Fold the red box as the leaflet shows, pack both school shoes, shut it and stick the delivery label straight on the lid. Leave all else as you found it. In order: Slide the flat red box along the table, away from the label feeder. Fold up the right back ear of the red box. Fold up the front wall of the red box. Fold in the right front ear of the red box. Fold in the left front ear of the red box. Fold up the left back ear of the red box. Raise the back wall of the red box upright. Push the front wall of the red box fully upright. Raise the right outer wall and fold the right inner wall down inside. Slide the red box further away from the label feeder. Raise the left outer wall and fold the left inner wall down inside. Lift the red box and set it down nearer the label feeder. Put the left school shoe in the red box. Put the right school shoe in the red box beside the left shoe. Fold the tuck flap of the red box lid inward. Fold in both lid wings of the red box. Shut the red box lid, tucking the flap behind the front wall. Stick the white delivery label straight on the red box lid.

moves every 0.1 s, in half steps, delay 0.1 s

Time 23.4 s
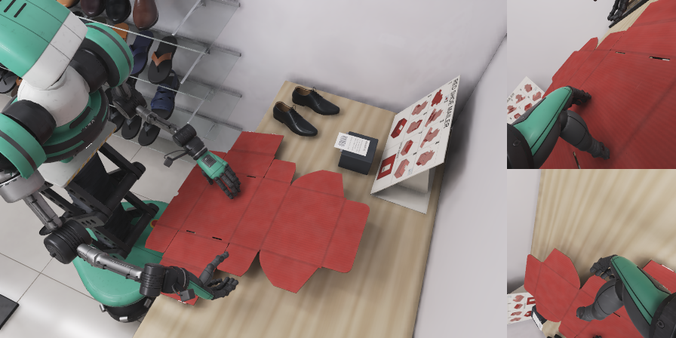C553 R486761362571518568524585453076t515501624i521592625m504592625r488593622l472594608e374758381 L475793450531594486433532567096t515513622i521395624m504393625r487393621l472397603e386771532

Lt502497501
R502510499505498503500
R506536498516494509500
R510560499526492515500
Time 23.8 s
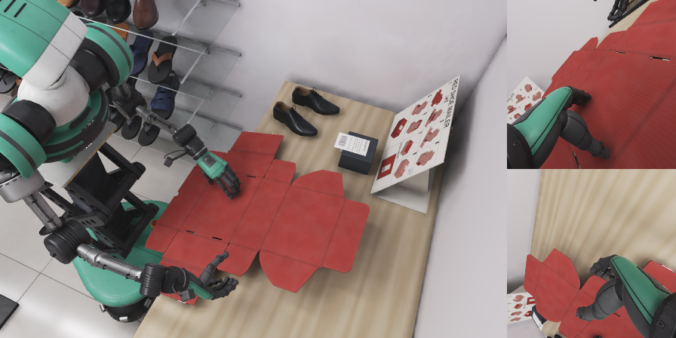C553 R486761362571517569524586454076t515501624i521592625m504592625r488593622l472594608e374758381 L475793450531594486433532567096t515513623i521395624m504393625r487393621l472397603e386771532

R513572502528490516500e526476483
R514566510523492513500e519476481
R515546520511496509500e514486491 Lt502497501m499502501
R520524534e509498508
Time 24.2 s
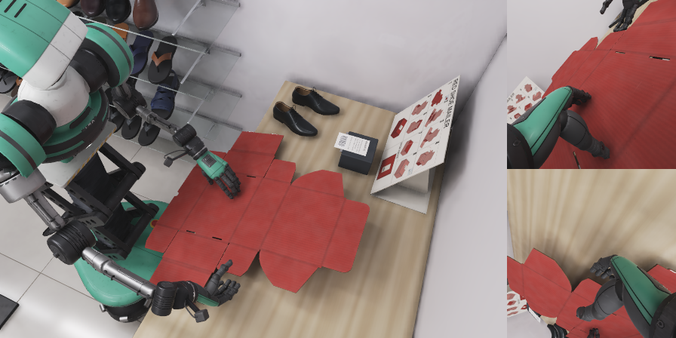C553 R488773363564511576518594472076t515501624i521592625m504592625r488593622l472594607e379753378 L475793450531594486433532567096t515513623i521395624m504394625r487393621l472397603e386771532

R524508547501500502500e503504509 Lt502496501
R524500553e500506506
R523494549e500504506 Lt502495501
R516494537e499502503 L504508499501500504500
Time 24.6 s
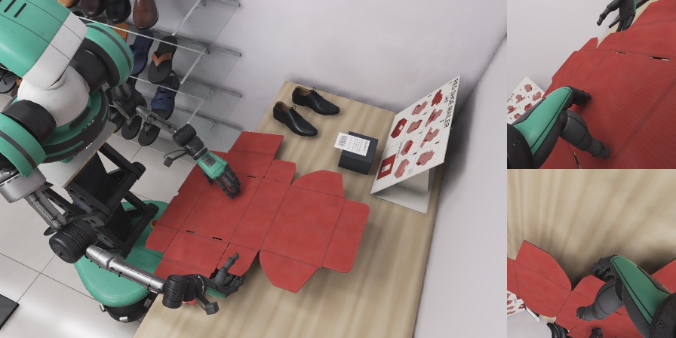C553 R492776371564510576516595474076t515501624i521592625m504592625r488593622l472594607e380753379 L475793450531594486433532567096t515513623i521395624m504394625r487393621l472397603e386771532

R506494519499500498500e494500496 L506508498504500511500
R499494504e491500491 L509508497509500520500
R497494499497500499500 L511510494511500526500m500502500
R497496499497500499500 L511510494511500526500
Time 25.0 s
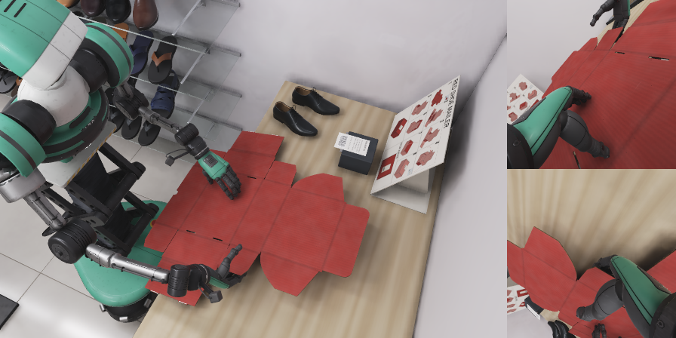C553 R494775376564510576517595473076t515501624i521592625m504592625r488593622l472594607e379754379 L475793450524597489431525568096t515512623i521395624m504393625r487393621l472397603e390771530

L509510495511500526500
R500500500499500498500i500498500 L507512496510500524500
R501502502497500497500m500499500 L505514496509500522500t501497500
R501506504i500497500 L504516499508500516500
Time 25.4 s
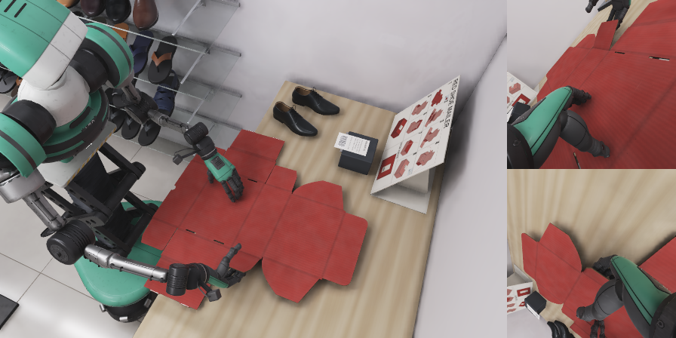C553 R493774376564511576518594472078t515501624i521594625m504593625r488593622l472594607e378754378 L476793449507600497429507570096t516511623i521395624m504395625r487393621l472397603e399771525

R504508505497498497500m500498500 L502518499
R506508511494498496500m500499500 L500522500m501499502
R508502518490500495500i500498501 L498526501t499499500
R511490532484500495500 L499528503m501498502
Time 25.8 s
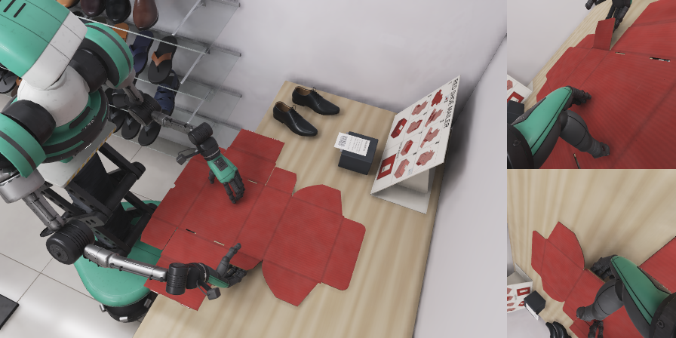C553 R493775377564511576520593469076t515501624i521593625m504592625r488593622l472594607e377755379 L477793449502600499428502570096t517509623i521395624m503396624r487393621l472397603e402771523

R514476554472500492500 L499530503m501497502
R517470570461498492500 Lm501497501
R518478572458496493500 Lm501496501
R520490565458492499500i500498500 Lt499501501
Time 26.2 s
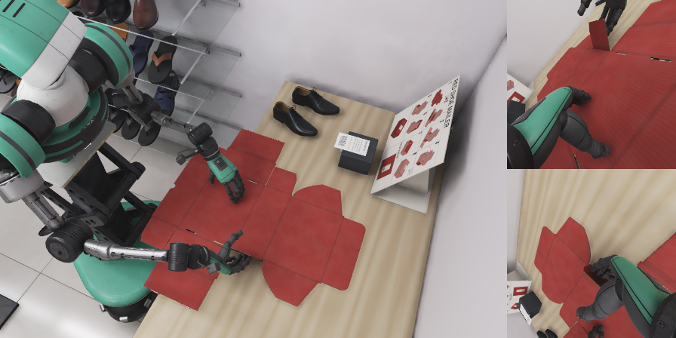C553 R495772386565522573525585453077t515501624i521592626m504593625r488593622l472594607e376758382 L477793448503600498428503569096t516510622i521395624m504396625r487393621l472397603e402771523

R522502560459490503500i500500499e522486497 Lt499502500i500502500m500498500
R523512558460490507500i500501499e528476489 Lt499498501i500504501m500500501
R522524554460488507500i500502500m500498500e532476494 L497530503t499496500m500499500
R520528553461488509500m500498500e534474499 Lt499497502i500501501
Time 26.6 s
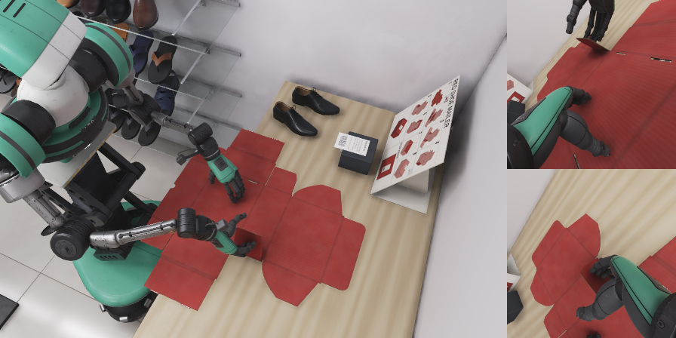C553 R498772399560544567527567431076t515501624i521591625m504594625r488593622l472594607e379755382 L477793448503600498428503569096t516510623i521397625m504397625r487393621l472397603e402771523

R518532547465488509500e532476502 Li500499500m501498501
R516532535471490508500e528482508 Lt499499501i500498500
R513530525479492507500m500501500e521490512 Lt499500500
R509522516487494504500 Lt499501500i500499500
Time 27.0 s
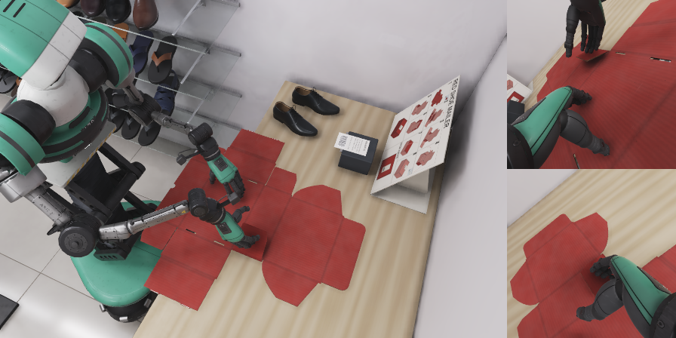C553 R501778408552563558530550419076t515501624i521593626m504592625r488593621l472594607e386751383 L477793448502600499428503569096t516509624i521397625m504396624r487393621l472397603e402771523

Li500498499m500498501
R504506501r499499500
Lt499501500
hold
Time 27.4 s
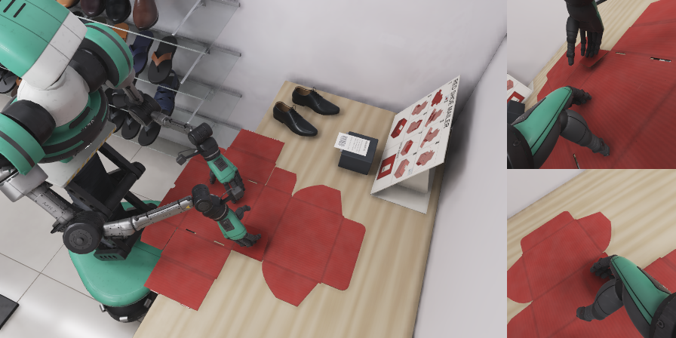C553 R502781410550567555531546417077t515501624i521592626m504593625r488593621l472594607e387750384 L477793448502600498428503569096t516509624i521396625m503396624r487393621l472397603e402771523

Lt499502499
hold
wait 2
Rr500500501
hold
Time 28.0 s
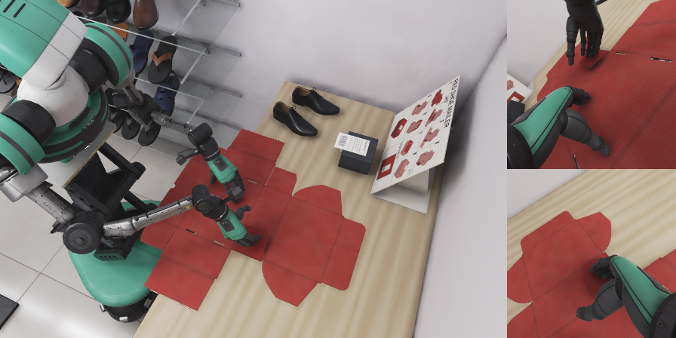C553 R502781410550567555531546417077t515501624i521592626m504593625r487593621l472594607e387750384 L477793448503600498428503569096t516509624i521395624m503397624r487393621l472397603e402771523

hold
hold
hold
R502494493506502498500
R496476474520508496500r500500499 Lm501497501
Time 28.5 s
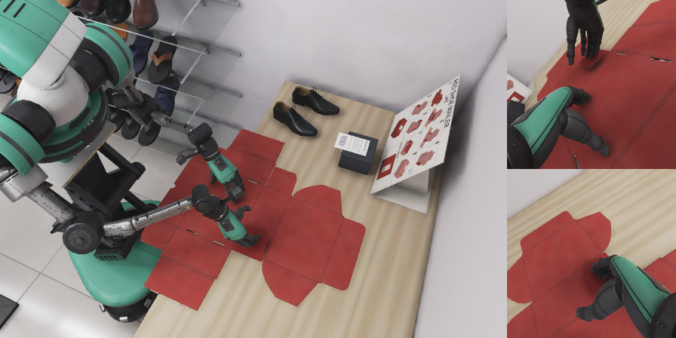C553 R502781410550567555531546417077t515501624i521592626m504593625r487592622l472594607e387750384 L477793448503600498428503569096t516509624i521395624m503397624r487393621l472397603e402771523

R487460454535512492500
R481460437546516491500r500501499e457522478
R479470423554516491500
R477486411559516493500
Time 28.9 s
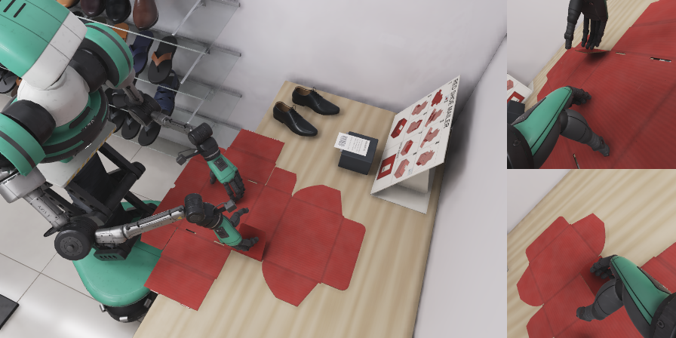C553 R499774402557552564528561425077t515501624i521592626m504593625r487592621l472594607e382753380 L477793448503600498428503569096t516509624i521395624m503397624r487393621l472397603e402771523

R464494411552508491500 L497526503
R438494428523496482500 L497522503
R412486445495484472500 L497516503
R394482455480478466500 L497510503
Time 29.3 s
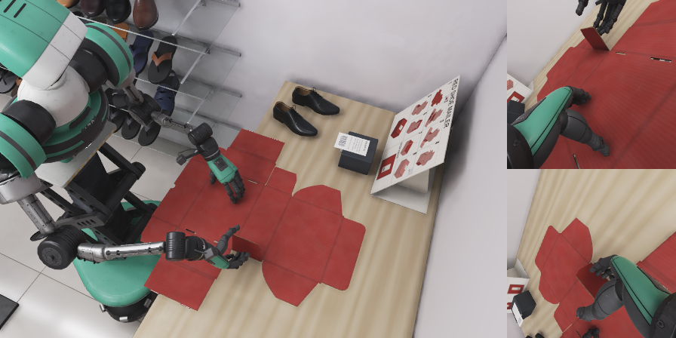C553 R491770386564525573530579446077t515501624i521592626m504593625r487593621l472594607e369757375 L477793448502600498428503569096t516509624i521395624m504397624r487393621l472397603e402771523

R389484463477476463500 L497498503
R388496480477476461500 L497478503
R389508501478478459500 L500454500
R387522527479480456500 L508438497t500501500i500499500
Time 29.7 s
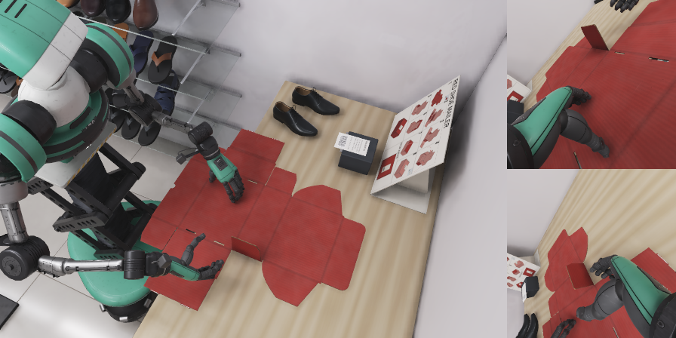C553 R469767378559522578555560442077t515501624i521592626m504593625r487593621l472594607e343760369 L476792449501600500428501570096t515511623i521395624m504394625r487393621l472397603e402771523

R388532550479480454500 L515442495501506502500
R391542564479482454500 L526454489500518500500t500501500
R397544566481484456500e403510594 L535470486500532500500
R411542561484488459500 L543478484500546500500
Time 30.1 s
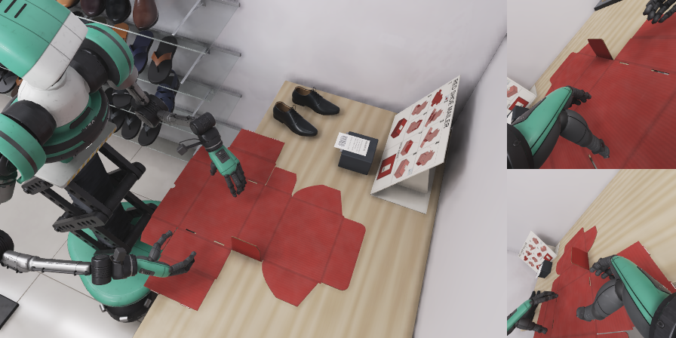C553 R446772386555517582576530443077t515501624i521592626m504593625r487593621l472594607e318759377 L479781448500600500432500573096t515512623i521394624m504394625r487393621l472397603e410769520

R434532547487490468500 L547482482500554500500
R465518527492494482500 L548484480500562500500e571464479
L548488480500564500500
L546490479498564501500
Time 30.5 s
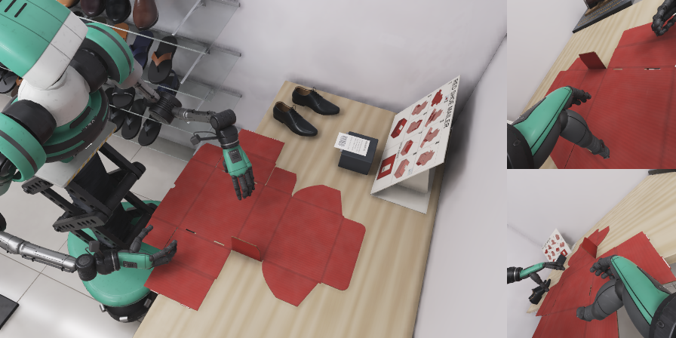C553 R432779395553514583584507445077t515501624i521592626m504593625r487593621l472594607e307762394 L488777444500600501462499593096t515512623i521394624m504394625r487393621l472397603e424763517

L540492482498558501500
L534492487497550499500
L526494489499536498500
L513498494500518500500
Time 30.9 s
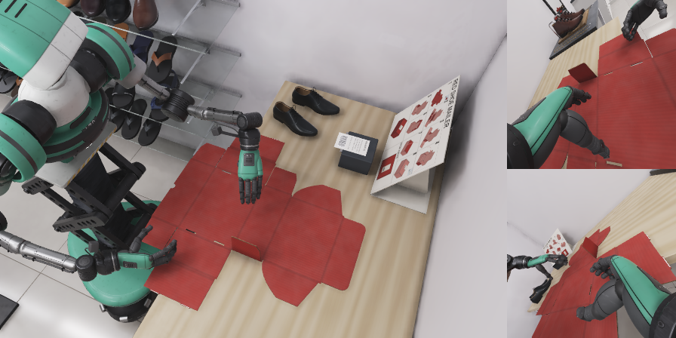C553 R432779395553514584584506446077t515501624i521592626m504593625r487593621l472594607e307762395 L496775440500600500502500600096t515512623i521394624m504394625r487393621l472397603e437753511

L504500499500506500500
hold
hold
L500500500
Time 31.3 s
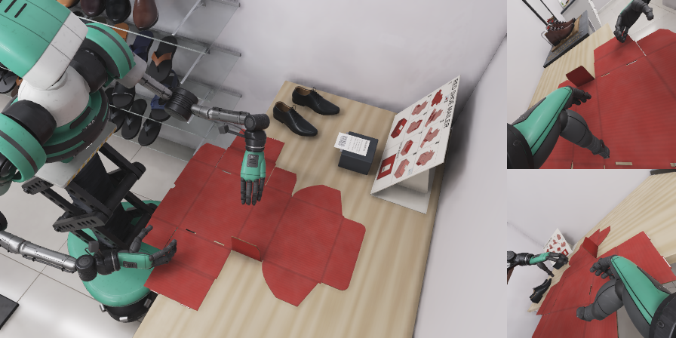C553 R432779395553514584584506446077t515501624i521592626m504593625r487593621l472594607e307762395 L498775440500600500511500599096t515512623i521394624m504394625r487393621l472397603e439751509

hold
B498499500
B491493500
B481485499
B470478499
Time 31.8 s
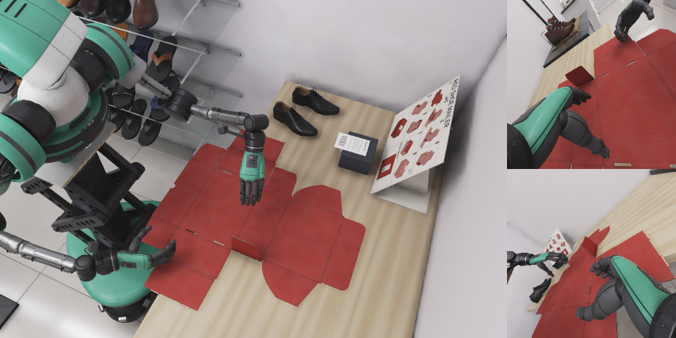C553 R431779394553515584584507446077t515501624i521592626m504593625r487593621l472594607e306762394 L497775439499600500511500599096t515512623i521394624m504394625r487393621l472397603e438751509

B464474499
B464473499
B470477499
R504502501 B479484499
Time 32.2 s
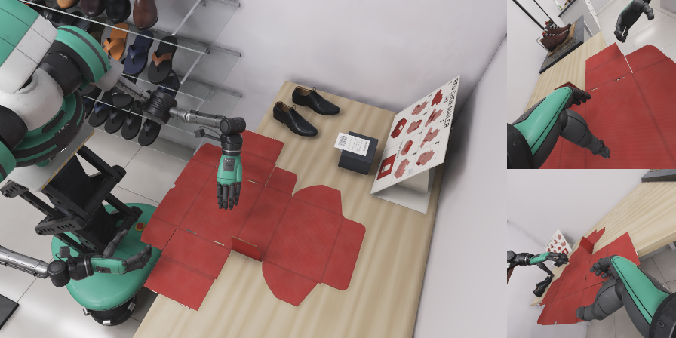C553 R412779390553514584584506446077t515501624i521592626m504593625r487593621l472594607e290762391 L478774435500600500511500599096t515512623i521394624m504394625r487393621l472397603e422751505

B490493500
hold
hold
hold
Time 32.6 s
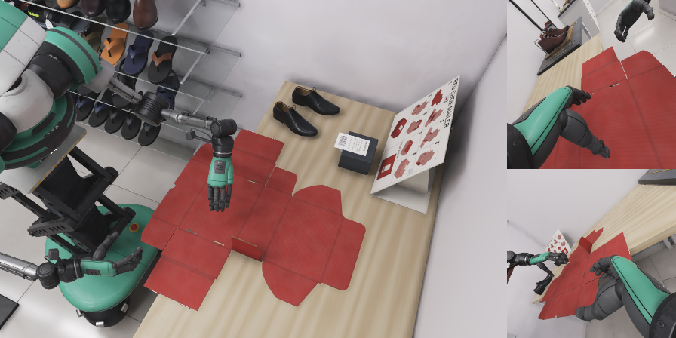C553 R408779389553514584584506446077t515501624i521592626m504593625r487593621l472594607e283762390 L474775434500600500511500599096t515512623i521394624m504394625r487393621l472397603e415751503

hold
hold
hold
hold
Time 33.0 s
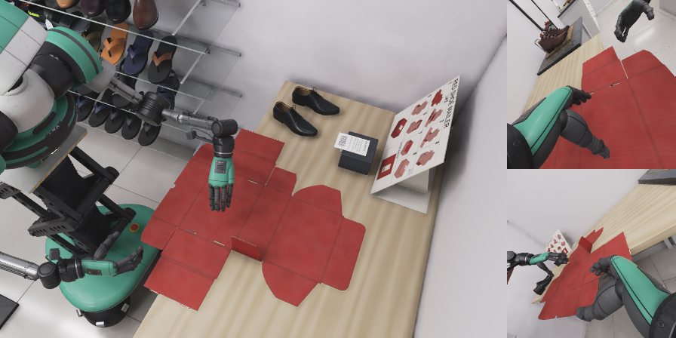C553 R408779389553514584584506446077t515501624i521592626m504593625r487593621l472594607e283762390 L474774434500600500511500599096t515512623i521394624m504394625r487393621l472397603e416751503

hold
Re504506513
R500498500e513516538
Re521522558
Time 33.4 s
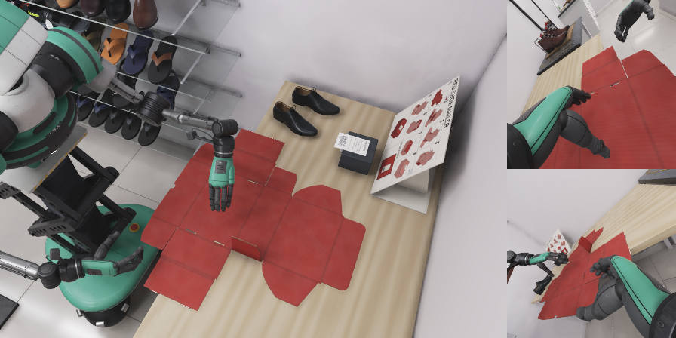C553 R408779389553514584584507446077t515501624i521592626m504593625r487593621l472594607e283762390 L474775434500600500511500599096t515512623i521394624m504394625r487393621l472397603e416751503

Re528524566
Re533522567
R501500497e537520566
Re531514549
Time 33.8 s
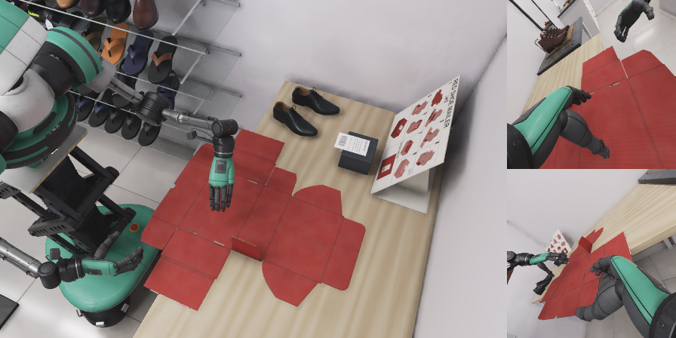C553 R408779389553514584584507446077t515501624i521592626m504593625r487593621l472594607e288767403 L474775434500600500511500599096t515512623i521394624m504394625r487393621l472397603e416751503

R500500500
hold
hold
hold
R470540516518500492500e474488504 L539522485
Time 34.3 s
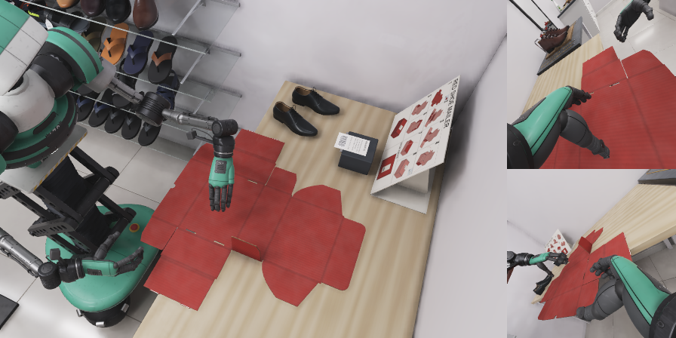C553 R408779389553514584584507446077t515501624i521592626m504593625r487593621l472594607e292768409 L474775434500600500511500599096t515512623i521394624m504394625r487393621l472397603e416751503

R446586533537502485500e462484506 L575548471
R456622540545502483500e487494498 L574576469500498500500
R487620538536502482500e527512485 L550588479
R504578526519502487500e532514483 L526578489
